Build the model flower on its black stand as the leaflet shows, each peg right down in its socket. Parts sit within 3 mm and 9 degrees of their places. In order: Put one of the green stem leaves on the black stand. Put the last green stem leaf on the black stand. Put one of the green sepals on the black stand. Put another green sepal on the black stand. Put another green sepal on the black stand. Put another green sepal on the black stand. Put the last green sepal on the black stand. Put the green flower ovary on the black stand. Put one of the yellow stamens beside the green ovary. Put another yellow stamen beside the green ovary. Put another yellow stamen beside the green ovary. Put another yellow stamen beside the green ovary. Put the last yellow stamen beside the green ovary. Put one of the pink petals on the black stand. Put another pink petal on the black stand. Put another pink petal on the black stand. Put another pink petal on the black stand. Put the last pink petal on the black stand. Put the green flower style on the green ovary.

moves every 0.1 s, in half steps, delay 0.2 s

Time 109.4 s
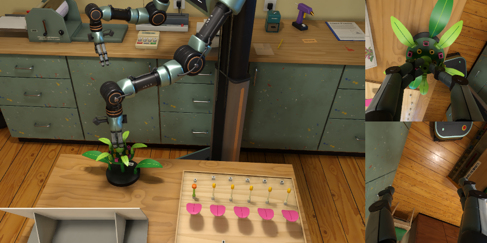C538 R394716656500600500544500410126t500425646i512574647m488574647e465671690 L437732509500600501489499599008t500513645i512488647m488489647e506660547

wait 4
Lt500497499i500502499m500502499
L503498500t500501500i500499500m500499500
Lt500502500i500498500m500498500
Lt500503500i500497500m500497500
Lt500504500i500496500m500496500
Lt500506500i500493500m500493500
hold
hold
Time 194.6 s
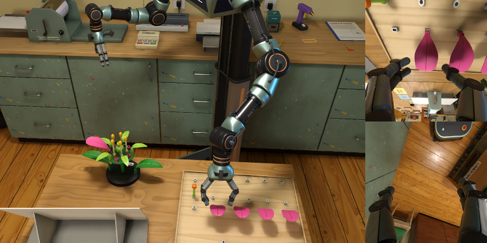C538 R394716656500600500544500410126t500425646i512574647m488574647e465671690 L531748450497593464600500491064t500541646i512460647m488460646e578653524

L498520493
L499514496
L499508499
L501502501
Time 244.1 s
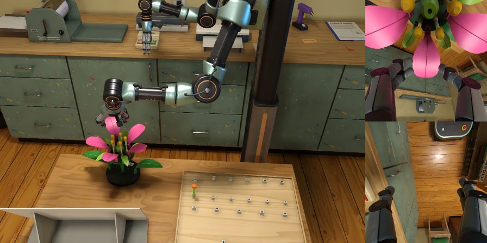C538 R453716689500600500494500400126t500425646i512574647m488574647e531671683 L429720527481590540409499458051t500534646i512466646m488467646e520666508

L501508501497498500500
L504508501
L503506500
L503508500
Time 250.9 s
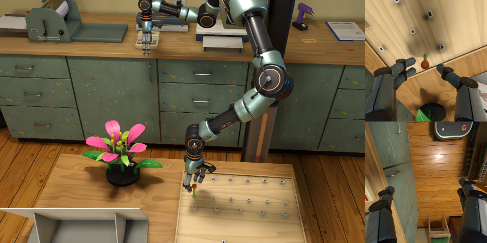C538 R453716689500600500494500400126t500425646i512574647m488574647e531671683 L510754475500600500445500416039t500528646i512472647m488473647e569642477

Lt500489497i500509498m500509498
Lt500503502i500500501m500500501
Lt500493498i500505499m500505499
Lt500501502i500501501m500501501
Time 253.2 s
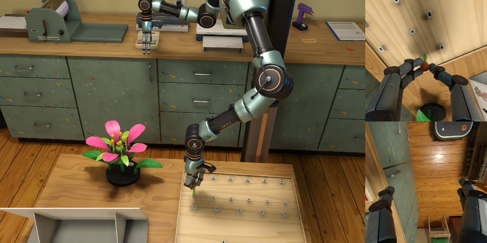C538 R453716689500600500494500400126t500425646i512574647m488574647e531671683 L510751475500600500445500416009t500513646i512486647m488487647e568638474

L421426532497480492500
L409416537496474493500i500505499
L410412538494474494500t500495498m500504498
L411406539494476494500
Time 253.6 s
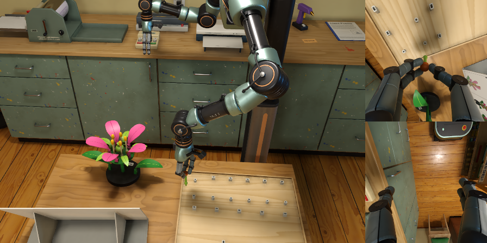C538 R453716689500600500494500400126t500425646i512574647m488574647e531671683 L499740479504600498454501411009t500513645i512486647m488487647e562636472

L414404539496476496500i500505498
L417400539496474499500
L416402538497474500500
L410420541500474503500
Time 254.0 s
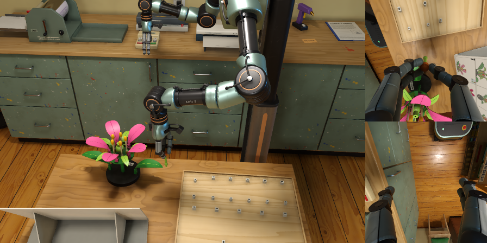C538 R453716689500600500494500400126t500425646i512574647m488574647e531671683 L480721487509600496471499404009t500513645i512486647m488488646e551643474

L400438548502472507500
L393466552503472508500
L390486555504472510500
L400504554504474510500
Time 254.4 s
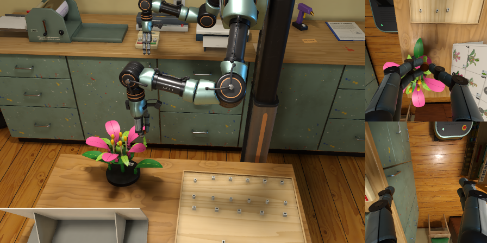C538 R453716689500600500494500400126t500425646i512574647m488574647e531671683 L460704496507600497490498400009t500513645i512486647m488488646e535655485

L423516545502480507500
L455526526500488506500
L485528510
L500520500
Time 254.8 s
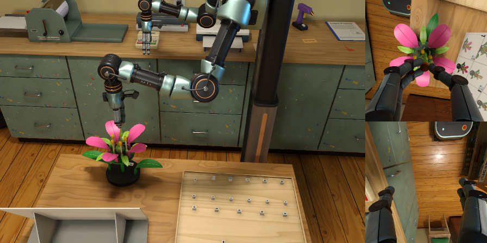C538 R452716689500600500494500400126t500425646i512574647m488574647e531671683 L439704507502600501509501400009t500513645i512486647m488488646e516663504

L504506499500500500500
hold
hold
hold
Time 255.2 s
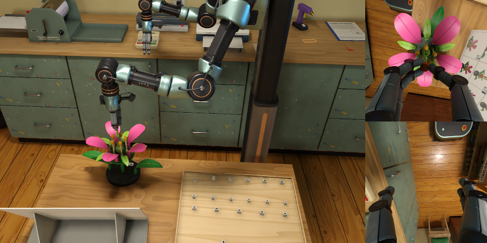C538 R453716689500600500494500400126t500425646i512574647m488574647e531671683 L437708508501600501511501401009t500513645i512486647m488488646e515664508

hold
hold
hold
hold
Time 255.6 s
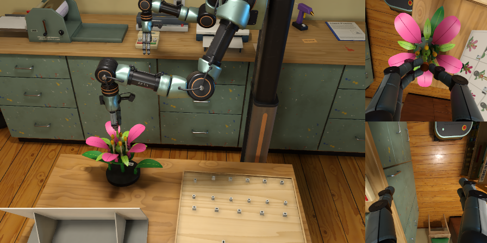C538 R453716689500600500494500400126t500425646i512574647m488574647e531671683 L437708508501600501511501401009t500513645i512486647m488488646e515664508

hold
L503498500
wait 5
L503500500
L503506500
L504508499499500499500
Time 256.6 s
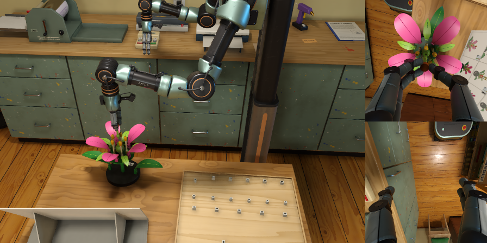C538 R453716689500600500494500400126t500425646i512574647m488574647e531671683 L437708508501600501511501401009t500513645i512486647m488488646e515664507

L504508499
L504508501500500497500
L504510501500500497500
L503508500
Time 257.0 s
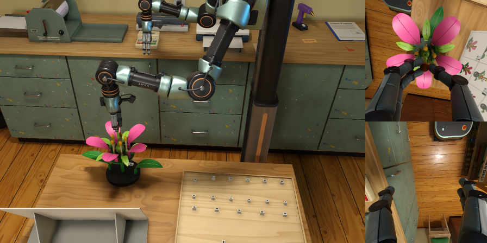C538 R453716689500600500494500400126t500425646i512574647m488574647e531671683 L437710507501600501511500401009t500513645i512486647m488488646e515664508

L500508500
L500506500
L500506500
L500506500m500502500
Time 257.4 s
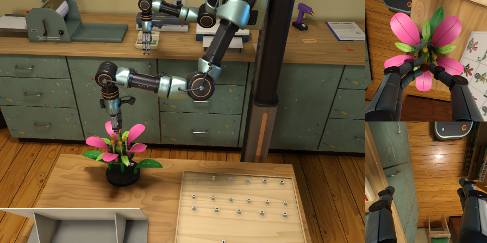C538 R453716689500600500494500400126t500425646i512574647m488574647e531671683 L437712507503600501511500401009t500513645i512486647m488488646e515664509

L500506500
L500504500
L503498500
hold
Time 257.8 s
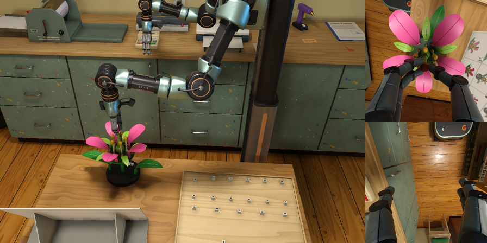C538 R453716689500600500494500400126t500425646i512574647m488574647e531671683 L437714507503600501511500401009t500513645i512486647m488487647e514665510

Lm500504498
hold
hold
hold
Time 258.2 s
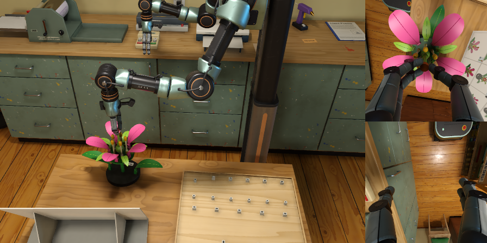C538 R453716689500600500494500400126t500425646i512574647m488574647e531671683 L437714507503600501511500401009t500513645i512486647m488488646e514665510

L501488501
L501476501
L500470500
L501472499
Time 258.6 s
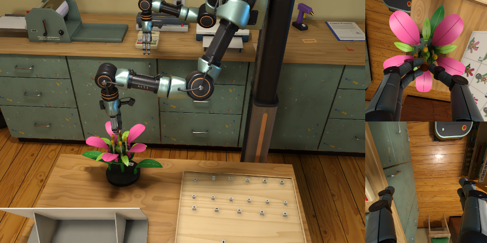C538 R453716689500600500494500400126t500425646i512574647m488574647e531671683 L437712508503600501511500401009t500513645i512486647m488488646e514665509

L503482500
hold
hold
hold
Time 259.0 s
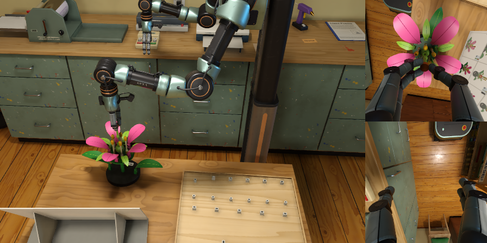C538 R453716689500600500494500400126t500425646i512574647m488574647e531671683 L437708507503600501511500401009t500513645i512486647m488488646e514664508

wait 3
L503500500
L503504500
L504508501
L504510501
L506508500501500501500
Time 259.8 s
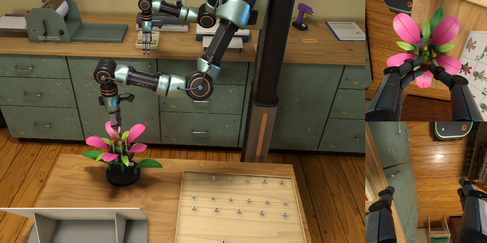C538 R453716689500600500494500400126t500425646i512574647m488574647e531671683 L437709507503600501511500401009t500513645i512486647m488488646e514664508

L506508500
L504508499
L501508501
L500506500
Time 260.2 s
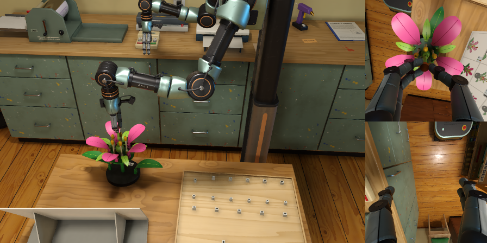C538 R453716689500600500494500400126t500425646i512574647m488574647e531671683 L437711507502600501511501401009t500513645i512486647m488488646e515664508

L500506500
L500506500
L500506500
L500506500
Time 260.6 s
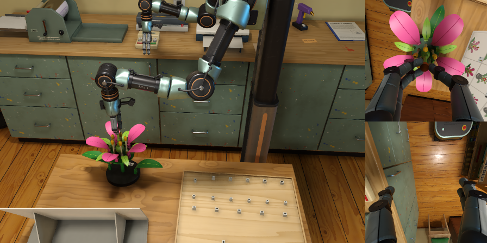C538 R453716689500600500494500400126t500425646i512574647m488574647e531671683 L437713507502600501511501401009t500513645i512486647m488488646e515665509

L503506500
L503508500
L503508500
L503508500
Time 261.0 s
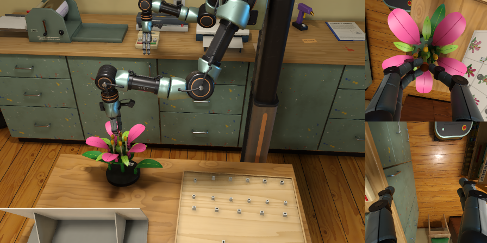C538 R453716689500600500494500400126t500425646i512574647m488574647e531671683 L436715507502600501511501401009t500513645i512486647m488488646e514665510

L503508500
L503506500
hold
L503498500
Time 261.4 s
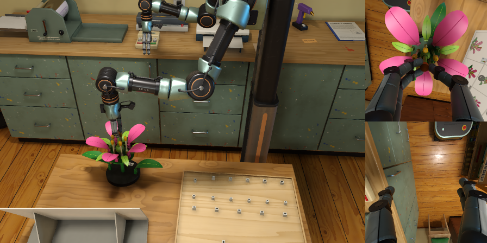C538 R453716689500600500494500400126t500425646i512574647m488574647e531671683 L436717507502600501511501401009t500513645i512486647m488488646e515665510

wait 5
Lt500497499i500503499m500502500
Lt500499500i500501500m500501500
Lt500501500i500499500m500499500
Lt500502500i500498500m500498500
Lt500504500i500496500m500496500
Lt500506500i500494500m500494500
L501498501t500514500i500487500m500486500
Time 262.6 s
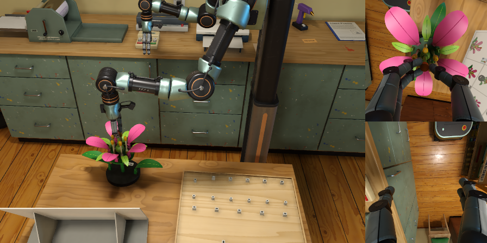C538 R453716689500600500494500400126t500425646i512574647m488574647e531671683 L437717507502600501511501401013t500515646i512484647m488486646e515665510

Lt500517500i500485500m500483500
hold
hold
hold
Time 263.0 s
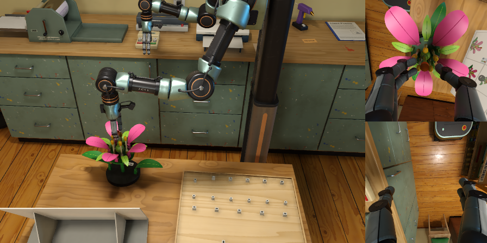C538 R453716689500600500494500400126t500425646i512574647m488574647e531671683 L436717507502600501511501401041t500530646i512471647m488472647e515665510

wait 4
L503496500
hold
hold
L503494500
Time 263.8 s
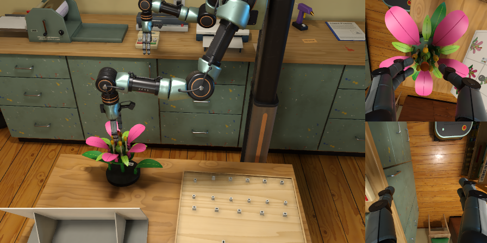C538 R453716689500600500494500400126t500425646i512574647m488574647e531671683 L436717507502600501511501401050t500534646i512467647m488467647e515665510

L503482500
L503464500500500503500
L501438499499500510500
L503420500496500516500
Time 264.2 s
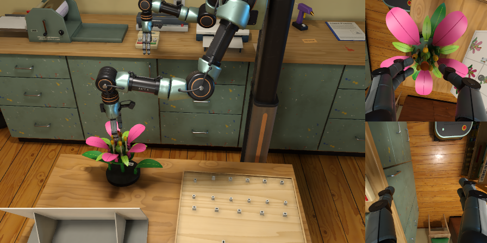C538 R453716689500600500494500400126t500425646i512574647m488574647e531671683 L437715507502600501511501401050t500534646i512467647m488467647e515665510

L504404501493500521500
L506406503493500521500
L507426501495500517500
L504456501497500511500
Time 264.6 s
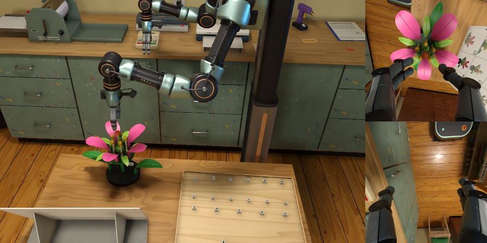C538 R453716689500600500494500400126t500425646i512574647m488574647e531671683 L436697507490599497511499401050t500534646i512467647m488467647e519663502

L503482500
hold
hold
hold
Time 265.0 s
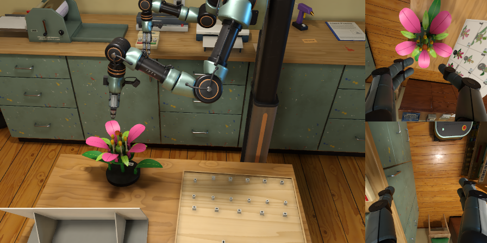C538 R453716689500600500494500400126t500425646i512574647m488574647e531671683 L437689507483598495511497401050t500534646i512467647m488467647e520661499

L503496500
hold
hold
hold
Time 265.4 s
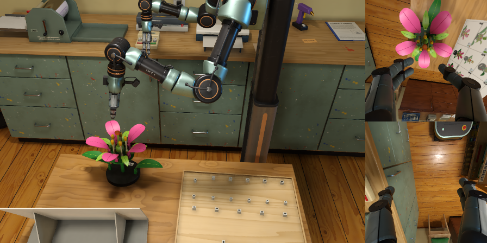C538 R453716689500600500494500400126t500425646i512574647m488574647e531671683 L437689507483598496511498401050t500534646i512467647m488467647e520661499

hold
hold
hold
hold
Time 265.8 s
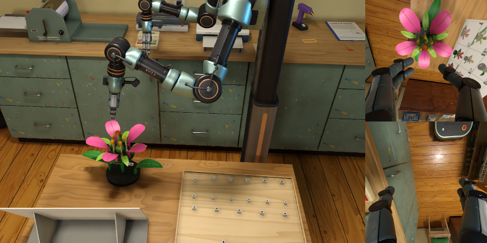C538 R453716689500600500494500400126t500425646i512574647m488574647e531671683 L437689507483598496511498401050t500534646i512467647m488467647e520661499

hold
hold
hold
hold
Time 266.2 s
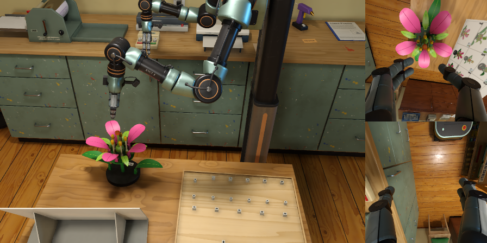C538 R453716689500600500494500400126t500425646i512574647m488574647e531671683 L437689507483598496511498401050t500534646i512467647m488467647e520661499

done
